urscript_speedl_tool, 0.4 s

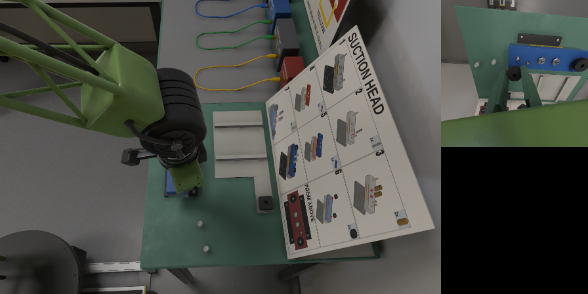R -62 565 227, 0 100 0, -36 0 93, 24. Base. Camera 674, 2 88 48, 100 -2 0

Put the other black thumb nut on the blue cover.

speedl(in_tool([0.034, 0.024, 0.006, 0.00, -0.01, -0.45]), a=5)
rq_move(255)
set_base([0.000, 0.000, 0.000])
